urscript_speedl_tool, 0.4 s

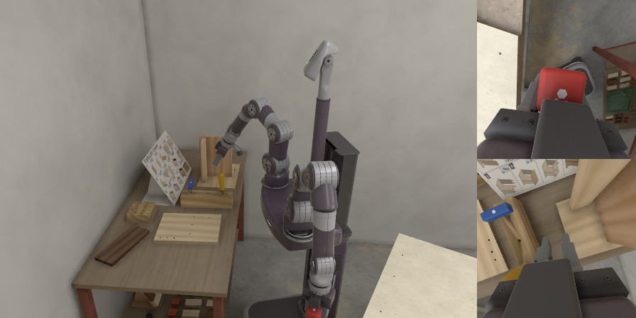R -122 950 1836, -45 89 12, 25 0 97, 22. L 257 1037 885, 0 100 -1, -87 0 49, 46. Base. Camera 1908, 0 45 89, 100 0 0

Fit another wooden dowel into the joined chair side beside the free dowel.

speedl(in_tool([0.126, -0.203, 0.068, 0.05, 0.02, -0.10]), a=5) # right
rq_move(195) # right
speedl(in_tool([0.001, 0.000, 0.000, 0.00, 0.00, 0.00]), a=5) # left
rq_move(158) # left
set_base([0.000, 0.000, 0.000])
